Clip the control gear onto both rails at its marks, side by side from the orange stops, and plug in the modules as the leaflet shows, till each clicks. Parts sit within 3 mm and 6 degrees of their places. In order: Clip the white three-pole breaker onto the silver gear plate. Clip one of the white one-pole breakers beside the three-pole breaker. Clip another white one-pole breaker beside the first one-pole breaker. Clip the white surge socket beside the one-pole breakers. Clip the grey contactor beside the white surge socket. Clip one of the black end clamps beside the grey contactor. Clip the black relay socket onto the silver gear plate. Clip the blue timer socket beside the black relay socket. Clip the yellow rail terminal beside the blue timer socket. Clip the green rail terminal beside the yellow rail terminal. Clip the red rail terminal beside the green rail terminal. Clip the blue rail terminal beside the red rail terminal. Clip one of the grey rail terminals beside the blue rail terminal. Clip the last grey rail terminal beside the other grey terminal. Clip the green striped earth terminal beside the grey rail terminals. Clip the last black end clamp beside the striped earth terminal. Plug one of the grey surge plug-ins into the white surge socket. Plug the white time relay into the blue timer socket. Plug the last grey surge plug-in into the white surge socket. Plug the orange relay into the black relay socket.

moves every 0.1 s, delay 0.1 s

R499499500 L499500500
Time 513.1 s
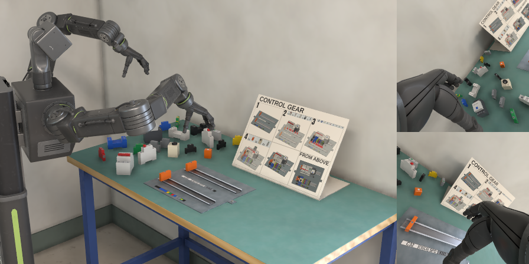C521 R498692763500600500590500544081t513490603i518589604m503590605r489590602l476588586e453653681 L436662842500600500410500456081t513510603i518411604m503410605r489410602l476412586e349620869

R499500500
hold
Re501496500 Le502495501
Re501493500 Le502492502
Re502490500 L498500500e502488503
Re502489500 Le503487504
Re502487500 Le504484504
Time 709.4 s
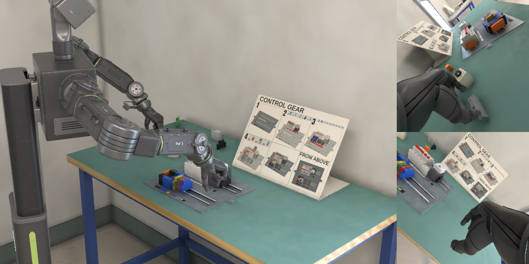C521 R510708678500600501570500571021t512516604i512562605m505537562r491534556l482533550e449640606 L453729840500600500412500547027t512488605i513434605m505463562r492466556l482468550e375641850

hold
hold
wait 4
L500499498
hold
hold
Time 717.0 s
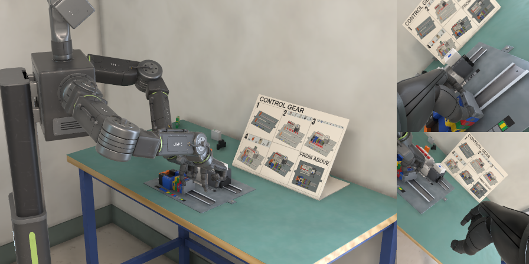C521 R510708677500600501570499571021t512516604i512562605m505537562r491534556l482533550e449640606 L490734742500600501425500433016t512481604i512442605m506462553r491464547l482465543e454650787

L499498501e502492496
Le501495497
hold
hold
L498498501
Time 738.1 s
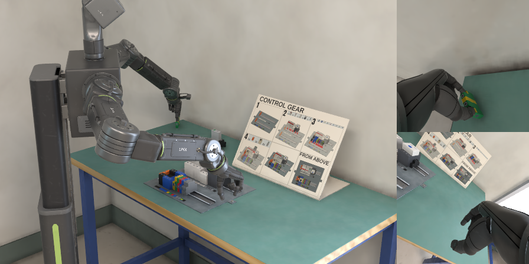C521 R522708662500600501583500557021t512516604i512562605m505537562r491534556l482533550e448641603 L475735916500600500489500401017t513482605i512440606m506463562r492466556l482467550e423646857

L503487496500501501500t500492498i501507498m500500497r500500497l501500498
L509476488500502500500t501487497i501512497
L518467478499503500500t501486497i501513497m500500497r500500497l500500498
L529461465500504500500t502485497i502514497l500500498
L538458454500506500500t501485496i502515496m500500497r500500498
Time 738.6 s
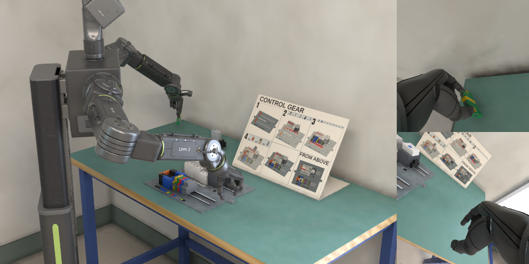C521 R522708662500600501582500557021t512516604i512562605m505537562r491534556l482533550e448641603 L479728912500600500487500401016t513480604i512441605m506463558r492467552l482467547e419642858

L545458446500507500500t502484496i503517496r500500498l500500498
L549459443500507500500t501483495i502518495m500500497r500500498
L551459441499507500500
L551460440499507500500r500499498l500499498
L550461439499508500500m500499499
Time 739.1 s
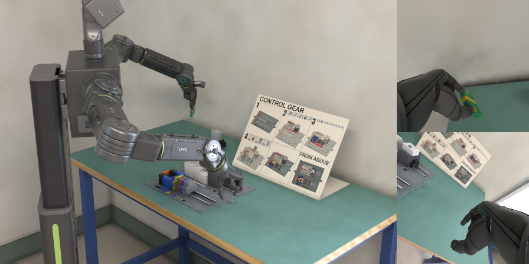C521 R522708662500600501583500557021t512516604i512562605m505537562r491534556l482533550e449641603 L497712891500600500478500402015t513480604i512441605m506463554r492467549l482467545e422639858

L548463437500508500500
L542468434500508500500e534489492
L535475429500509500500m500500499r499499499l500499499e533487491
L525483424499509500500e533487490
L517491419499510500500e534484488
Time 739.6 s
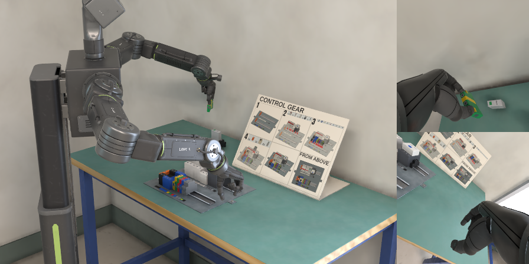C521 R522708662500600501583500557021t512516604i512562605m505537562r491534556l482533550e448641603 L516699862500600500466500406016t513480604i512441605m506463553r492465547l482465543e435635855

L512496416499510500500e536479485
L510498414500510500500e540474481
L509499414500510501500e546471474
L508499413499510501500e551469466
L508500414499510501500e553466458
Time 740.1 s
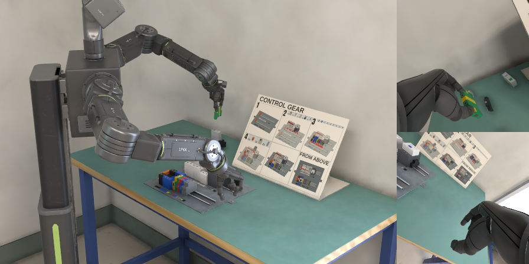C521 R522708662500600501583500556021t512516604i512562605m505537562r491534556l482533550e448641603 L521697828500600500453500411016t513480604i512441605m506463553r491465547l482465542e451625847

L507500414499510500500e553465450
L505501415499510500500e551469444
L501502416500509500500e547472439
L493505417500509501500e542477437
L484509420500509501500e536481437
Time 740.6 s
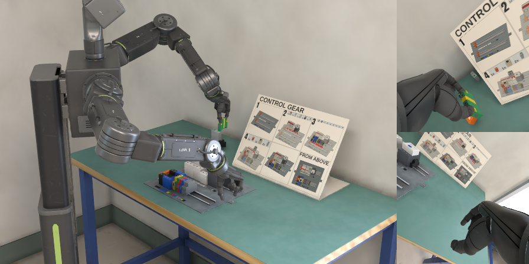C521 R522708662500600501583500557021t512516604i512562605m505537562r491534556l482533550e448641603 L523698793500600501442500418016t513480604i512441605m506463553r491465547l482465542e471613825

L474513423499509500500e531484433
L466517425499508500500e527491433
L461519426499508500500e525501435
L459520427499508501500e522511438
L459521427499508501500e519516436
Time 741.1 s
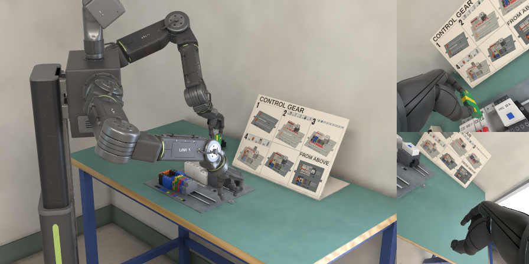C521 R522708662500600501583500557021t512516604i512562605m505537562r491534556l482533550e448641603 L512704765500600501434500425016t513480604i512441605m506463553r491465547l482465542e483610798

L460523429499508501500e517527440
L464529437499507500500
L469537447499506500500
L478545463
L486548477499503500500
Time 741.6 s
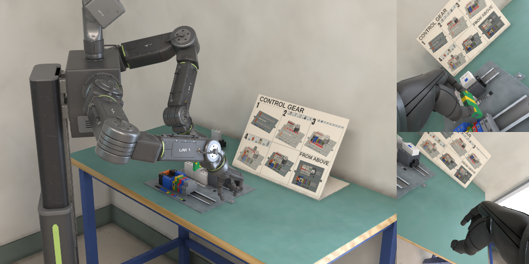C521 R522708662500600501583500557021t512516604i512562605m505537562r491534556l482533550e449641603 L497718738499600501427500432016t513480604i512441605m506463553r491465547l482465542e488623776

L493543489
L496532496
L498519500
hold
hold
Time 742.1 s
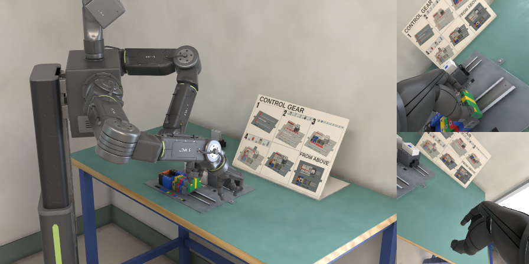C521 R522708662500600501582500557021t512516604i512562605m505537562r491534556l482533550e449641603 L496730735499600500426499433016t513480604i512441605m506463553r491465547l482465542e489634771

hold
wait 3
L498500502
Lt500483496i503518495r500499500
L498500502
hold
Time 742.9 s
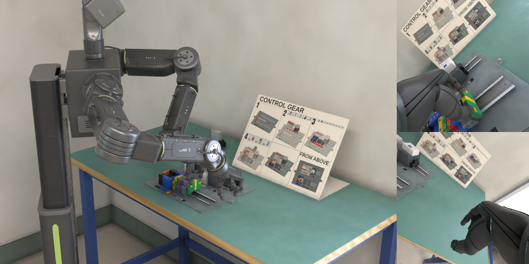C521 R522708662500600501582500557021t512516604i512562605m505537562r491534556l482533550e448641603 L496731735499600500426499433016t512480604i512441605m506463553r491464547l482465542e489634771

hold
L495501505499498498500
L492503508497497497500
L492506508497498497500
L495507505498499498500
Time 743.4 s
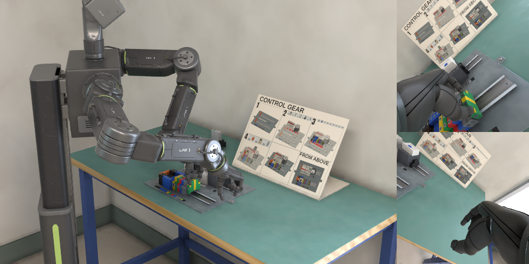C521 R522708662500600501582500557021t512516604i512562605m505537562r491534556l482533550e448641603 L495731736501600498427500432016t512481605i512442605m506463553r491464547l482465542e489635773

L498509503
L499510502
L499512502
L498513501e500514501
L498513501e500514501
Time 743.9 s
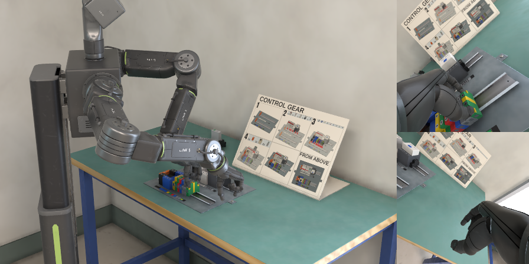C521 R522708662500600501582500557021t512516604i512562605m505537562r491534556l482533550e449641603 L494734737503600497427500431016t512480605i513442605m506463553r491464547l482465542e489638773

L499511502t502482495
L499505501
L499499501e500497495
L499498501e500496496
hold
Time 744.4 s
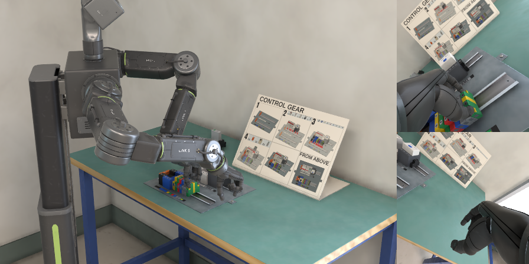C521 R522708662500600501582500557021t512516604i512562605m505537562r491534556l482533550e449641603 L494734737502600497427500432016t512481604i513442605m506463553r491464547l482465542e489638773

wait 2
L499498501
hold
Lt500491498i501509498
L499497501t500499500i500499500
L499494501t500501500
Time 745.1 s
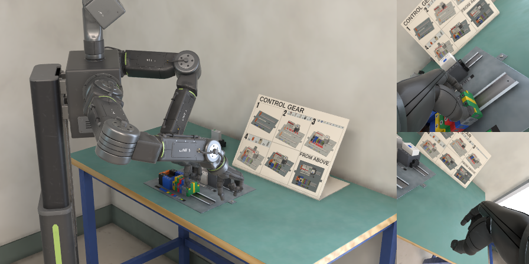C521 R522708662500600501582500557021t512516604i512562605m505537562r491534556l482533550e448641603 L494734737502600497427500431017t512482605i512441605m506463553r491464547l482465542e489638773

L499488501t500501500i500499500
L499478504t500502500i500498500e500479505
L501465510t500502500i500497500e499466511
L504456521500499500500t500506500i500495500m500501504r500500502l500501503e497457522
L508452536t500504500i500496500m500501506r500501503e494455538
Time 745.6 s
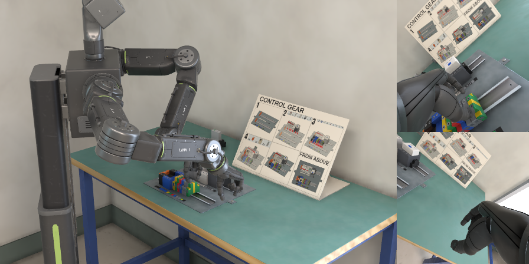C521 R522708662500600501582500557021t512516604i512562605m505537562r491534556l482533550e449641603 L495724739503600497427500431023t512485605i512437605m506463553r491464547l482465543e489628776

L512459552501499500500t500503500i500497500m500501507r500502506l501502505e491455550
L516470566501499500500m500500505l500501502e487461558
L518482576501498500500m499500504r500500503l500500501e483472565
L519491581501498501500r500500502l500500501e479485572
L520496583501498501500r500500502e474494576
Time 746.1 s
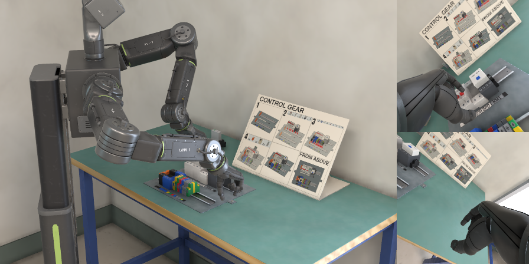C521 R522708662500600501582500557021t512516604i512562605m505537562r491534556l482533550e448641603 L502713765502600498429500430027t512488605i512434605m505464562r492466554l482467547e484614800

L520499584501498501500e468501577
L520500584r500500501l500500501e460513581
L519500584501498500500l500500501e453520579
L520500585l500500501e445529577
L520500585501498500500l501500501e441536569
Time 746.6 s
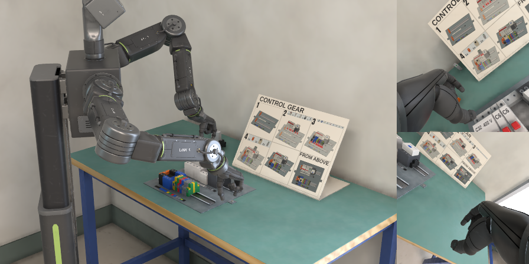C521 R522708662500600501582500557021t512516604i512562605m505537562r491534556l482533550e448641603 L511712798501600498430499429027t512488605i512434605m505464562r492466555l482467549e468618832

L520502585501498500500e441541558
L519506584502498500500e446543545
L519516581502498499500l500500501e456545532
Re502501500 L518527576502498499500e468545520
L516536569501498499500e484537509
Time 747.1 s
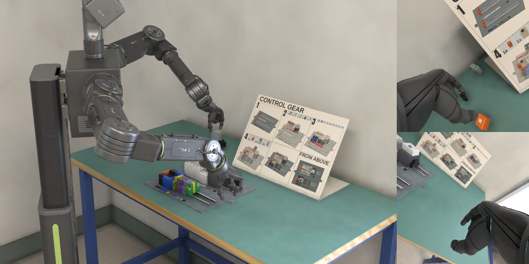C521 R522708662500600501582500557021t512516604i512562605m505537562r491534556l482533550e448641603 L519717830500600499432499427027t512488605i512434605m505464562r492466555l482467550e447635850

L513541558e497529501
L510538544501499499500e504521497
L506531528
L503520515
L502511506
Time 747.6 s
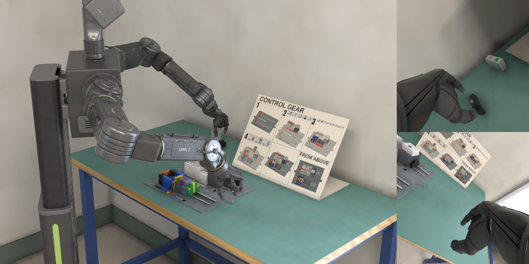C521 R522708662500600501582500557021t512516604i512562605m505537562r491534556l482533550e448641603 L523730847500600500433500426027t512488605i512434605m505464562r492466555l482467550e447644850

hold
hold
hold
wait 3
L499499499
L499499498
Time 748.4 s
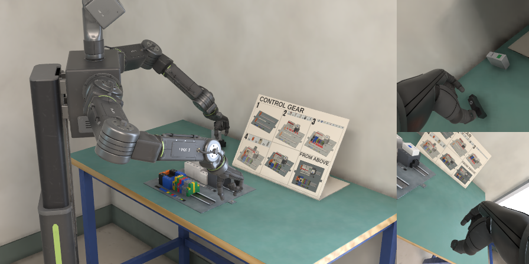C521 R522708662500600501582500557021t512516604i512562605m505537562r491534556l482533550e448641603 L523732848501600500433501426027t512488605i512434605m505464562r492466555l482467550e448645850

hold
hold
hold
L499505500t500497500i500503500
L499510500t500496500
L499515500500499501500t501491499i501509499m500500499r500500499l500500499
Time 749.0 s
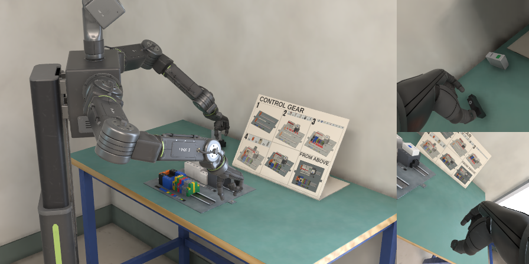C521 R522708662500600501582500557021t512516604i512562605m505537562r491534556l482533550e448641603 L523733848501600500433501426024t512486605i513436605m505464562r492466555l482467550e448645849

L499515500t500499500i500501500m500499500r500501500l501500500
L499511499t500493499i500507499m500499500r500500499l500500499
L499506500500500500500t500502500i500498500r500500501l500500501
Lt500502500
Lm500500501
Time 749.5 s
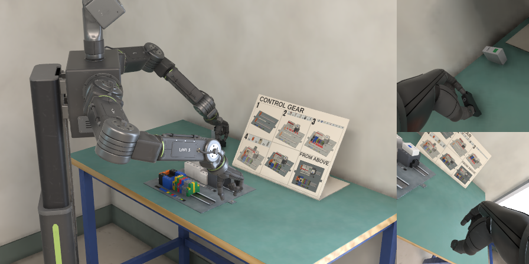C521 R522708662500600501582500557021t512516604i512562605m505537562r491534556l482533550e448641603 L523737848500600500433500425019t513482604i513439605m505463562r492466556l482467550e450648848

hold
hold
Lt500494500i499504500
L499500500t500489500i500510500
Lt500497500i500502500r500500499l500500499
L498499499t501494499i501506499m500500498r500500498l500500498
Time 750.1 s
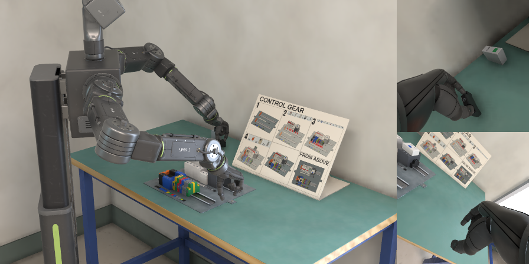C521 R522708662500600501582500557021t512516604i512562605m505537562r491534556l482533550e448641603 L523737848500600500433500426012t513478605i513442605m505463562r492466555l482467550e450648848

L498494497t501495498i501504498m500500497r500500497
L497488492t501491498i501509498l501500498
L495476482t501491498i501509498m500500497r500500498l501500498
L492465470500501500500t500490498i501510498r500500498
L490455456t500489497i501511497m500500497r500500498l500500498e496479504
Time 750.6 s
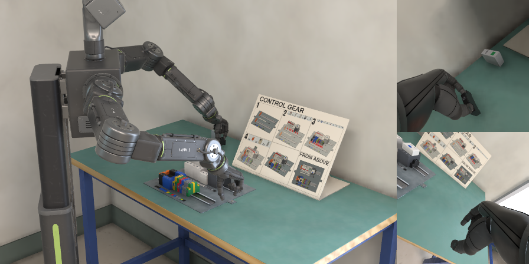C521 R522708662500600501582500557021t512516604i512562605m505537562r491534556l482533550e448641603 L522731843500600500433500426010t513476604i513444605m505463558r492466552l482467547e448645850

L487449446499502500500t500487496i501513496r500500498
L486447439t501486496i501514496m500500497r500500498l500500498
L485449435500502501500t502485496i502515496r500500498
L484456431500502501500e520480489
L483465427500502501500m500499498r500499498l500499498e532472481
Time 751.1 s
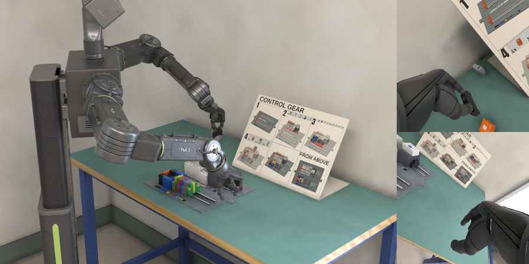C521 R522708662500600501583500557021t512516604i512562605m505537562r491534556l482533550e448641603 L517712819500600500431500427009t513475604i513444605m505463555r492467549l482467545e449637849

L482478423499502501500e546465467
L481488420500502501500e556460453
L480494418500502501500e560458439
L480497417500502501500e559460427
L480498417500502500500t501485495r500499499l500499499e554466417
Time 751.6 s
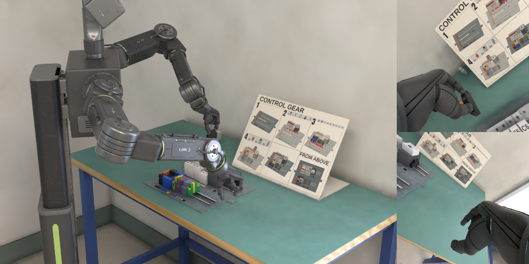C521 R522708662500600501583500557021t512516604i512562605m505537562r491534556l482533550e448641603 L510706784500600499429500430010t513475604i513444605m505462553r492466548l482466543e470623831

L479499416500502500500e547467407
L479500416500502500500e537470400
L479502417500502501500e526474397
L480508420500502501500
L481516424
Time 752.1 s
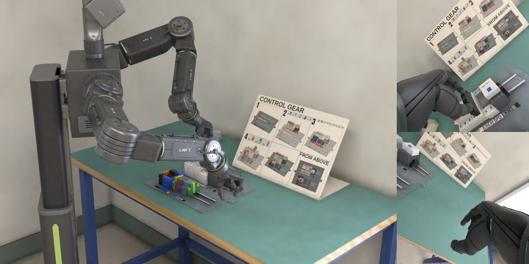C521 R522708662500600501583500557021t512516604i512562605m505537562r491534556l482533550e448641603 L502707751500600500427501431010t513475604i513444605m505462553r492465547l482465542e484612793

L483531435499502500500
L486545449499502500500
L490554466
L494556480e505554475
L497547490e503546488
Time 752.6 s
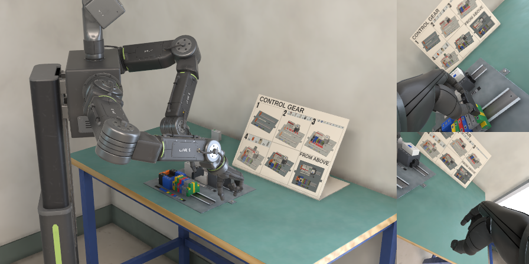C521 R522708662500600501582500557021t512516604i512562605m505537562r491534556l482533550e449641603 L498726733500600500426500433010t513475604i513444605m505462553r492465547l482465542e489629772

L498535497e502534496
L498520500e500521498
hold
L499503501
hold
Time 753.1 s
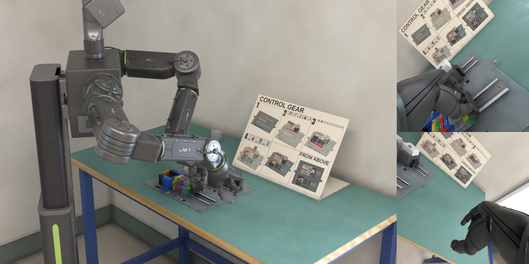C521 R522708662500600501582500557021t512516604i512562605m505537562r491534556l482533550e448641603 L498733732500600500426500433010t513475604i513444605m505462553r492465547l482465542e489638770

hold
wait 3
L498500502
hold
hold
L499499502
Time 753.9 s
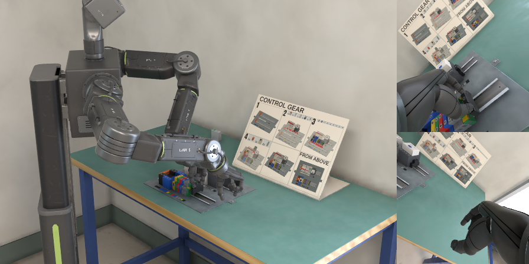C521 R522708662500600501582500557021t512516604i512562605m505537562r491534556l482533550e448641603 L498733733500600500426500433010t513475604i513444605m505462553r492465547l482465542e489638771

hold
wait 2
L495502504499500498500
L491504507497500496500
L491506507
L494507505
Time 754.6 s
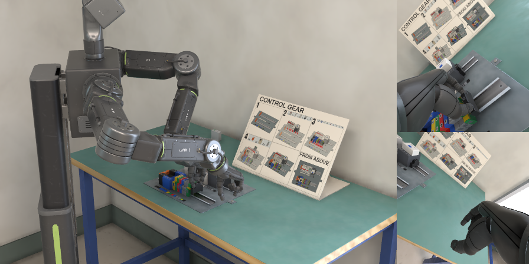C521 R522708662500600501582500557021t512516604i512562605m505537562r491534556l482533550e448641603 L497734734502600498426501433010t513475604i513444605m505462553r492465547l482465542e489639772

L497508503
L498510501
L499512501
L499513501
hold
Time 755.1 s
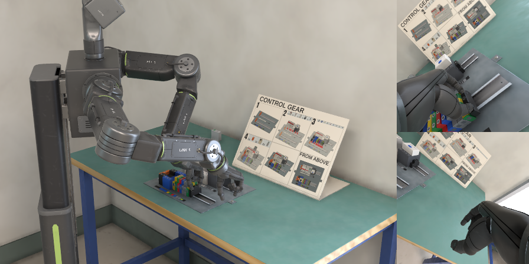C521 R522708662500600501582499557021t512516604i512562605m505537562r491534556l482533550e449641603 L496736734504600497426501433010t513475604i513444605m505462553r492465547l482465542e489641772

hold
L499505501
L499499501
L499497501
hold
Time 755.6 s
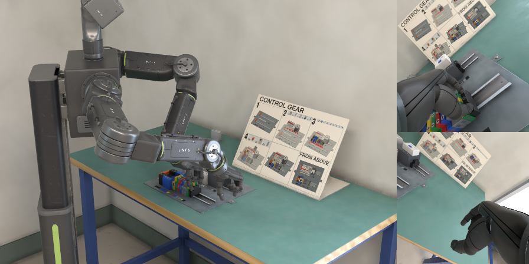C521 R523708662500600501582500557021t512516604i512562605m505537562r491534556l482533550e449641603 L496736735504600497426501433010t513476604i513444605m505462553r492465547l482465542e489641772

R498498501 L499498501500499500500
hold
hold
hold
L499498501t501492498i501507498
L499496501t500499500i500500501e500495498
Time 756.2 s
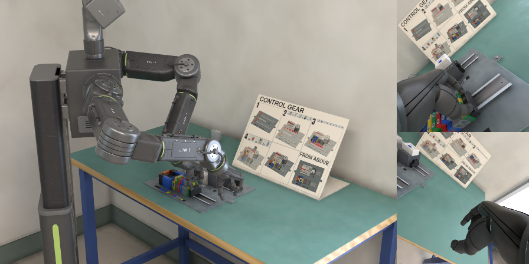C521 R522708662500600501582500557021t512516604i512562605m505537562r491534556l482533550e449641603 L496736735503600497427501432011t513476604i513444605m505462553r492465547l482465542e489641772

L499491501t500501500i500499500e500490497
L499484502t500501500i500499500e501485499
L500473508t500502499i500498499e500474506
L501463518500499500500t500504500i500496500m500500501r500500501l500500501e500464517
L504458534499498499500t500510500i500491500m500501504r500500503l500501503e499461535
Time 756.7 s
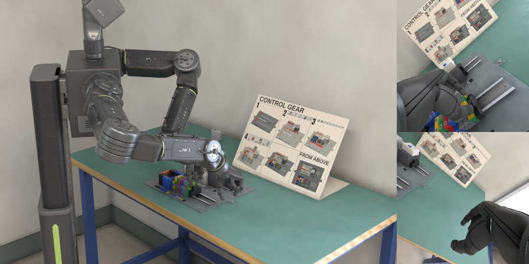C521 R522708662500600501582500557021t512516604i512562605m505537562r491534556l482533550e448641603 L497727737504600497427501432016t512480604i513440605m505462554r492465547l481465543e489633773

L507457550499497499500t500514500i500486500m500501506r500501503l501503503
L509461564498496499500t500512500m500501506r500501505l500501503
L510465574498496499500t500508500m500500505
L511470579498494498500l500500502e477464573
L510475581499493498500m500500502r500500502e470470573
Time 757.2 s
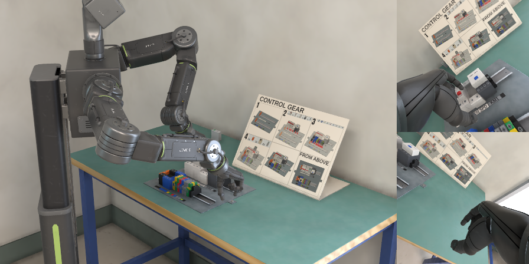C521 R522708662500600501582500557021t512516604i512562605m505537562r491534556l482533550e449641603 L501712764506600494431500428036t512494604i513427605m505463562r492466553l482467547e485617799

L511481583499490498500r500500503l501501503e464480574
L511487584499488498500e460488571
L511493585499486498500e457497568
L511497586499485497500e452509568
L511499586499485497500e448519566
